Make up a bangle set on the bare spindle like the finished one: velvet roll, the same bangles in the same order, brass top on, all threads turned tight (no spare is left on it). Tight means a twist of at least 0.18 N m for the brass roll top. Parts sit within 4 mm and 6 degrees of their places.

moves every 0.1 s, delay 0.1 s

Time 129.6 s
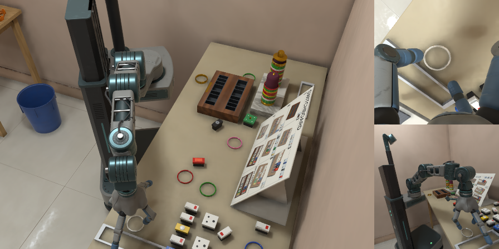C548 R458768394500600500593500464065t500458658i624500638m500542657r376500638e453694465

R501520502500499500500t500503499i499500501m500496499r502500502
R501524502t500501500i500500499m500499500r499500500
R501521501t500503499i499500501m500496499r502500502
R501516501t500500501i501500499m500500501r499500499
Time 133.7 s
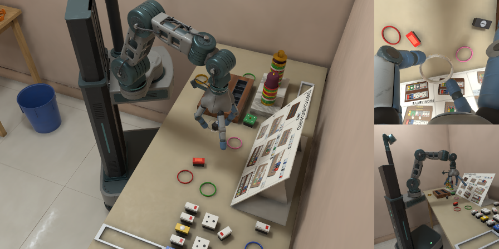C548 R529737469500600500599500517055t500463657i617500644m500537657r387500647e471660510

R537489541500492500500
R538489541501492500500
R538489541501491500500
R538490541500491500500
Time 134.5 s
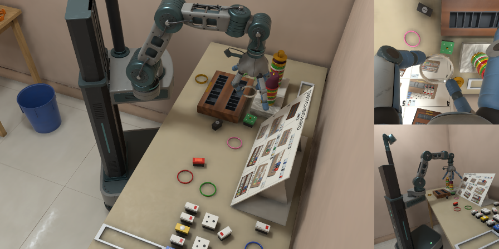C548 R561728504500600500592501540055t500463657i617500644m500537657r387500647e491661519

R539495542501492500500
R537497541501492499500
R535501539500494499500
R532505535500496499500
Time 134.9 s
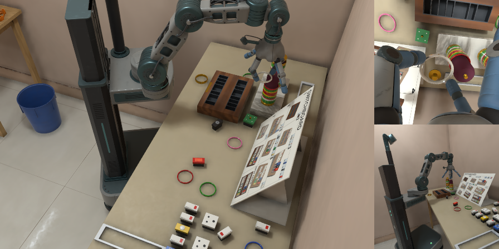C548 R578726521500600500586500551055t500463657i617500644m500537657r387500647e506664525

R523509525
R513510514
R504507505500500500500
hold
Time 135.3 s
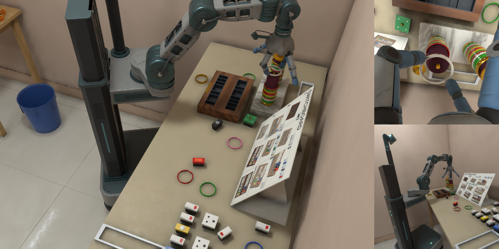C548 R588729532500600500584500554055t500463657i617500644m500537657r387500647e516667530

hold
R500500500
R500501500
R501508500
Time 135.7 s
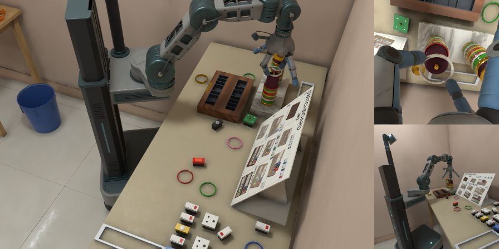C548 R588730533500600500584500554055t500463657i617500644m500537657r387500647e516668530

R501516499
R500523499e499508497
R500526500e500507498
R499527500e500505499
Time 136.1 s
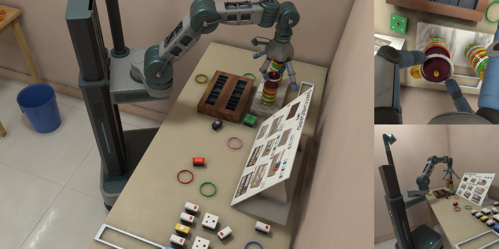C548 R588737532499600500584500554055t500463657i617500644m500537657r387500647e517669529

R500525501i501500499m500497499e500505499
R500516500t500501500i501500500m500499500
Rt500499500m500501500
R500501500t500497500m500503500
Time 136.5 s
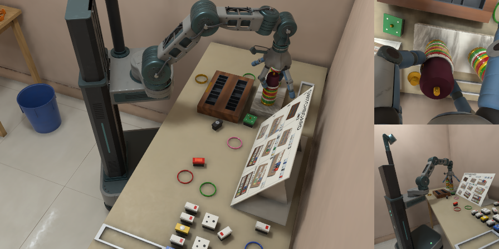C548 R588746532500600500584500554056t500463658i617500644m500537657r387500647e517671529

Rt500496500m500504500
R500500500t500496500r499500499
Rt500498500i503500497r494500496
R500498501i505500496r492500494
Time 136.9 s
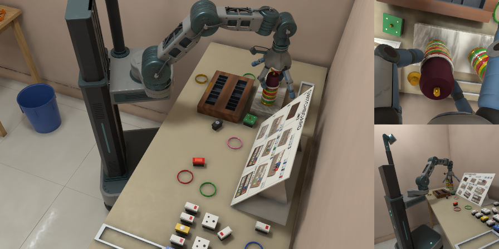C548 R589746532500600500584500554064t500458658i618500643m500541658r385500645e517671529

R500488500i505500495m500501500r493500494
R500475500r495500496
R499464498500501500500r497500497
R496458494500504500500i501500499
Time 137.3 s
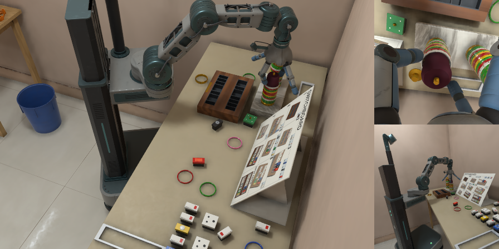C548 R588739532500600500584500554065t500458658i623500639m500542658r378500640e517670529

R492461487500508500500i501500499
R487468479500512500500r499500499
R480478469500516500500
R475485460500518501500
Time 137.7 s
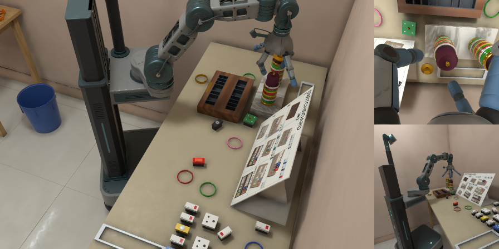C548 R584724526501600500591499542065t500458658i624500639m500542658r376500638e513666528

R472493455500518501500
R472500454500518500500
R471505454500519500500
R471508454500519500500
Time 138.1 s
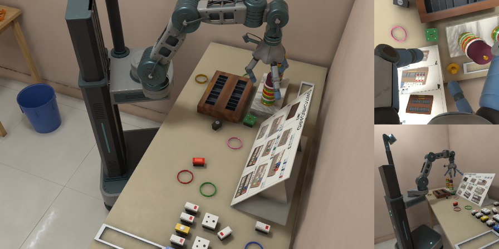C548 R572722507500600500599500516065t500458658i624500638m500542658r376500638e503663521

R472511455500519500500
R472513456500519501500
R472514456500519500500
R473516456500519500500
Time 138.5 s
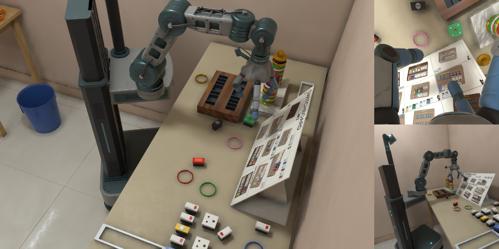C548 R560726488500600500599500488065t500458658i624500638m500542658r376500638e493661515

R472517456500519500500
R473519456500519500500
R473520457499519500500
R473522458499519500500
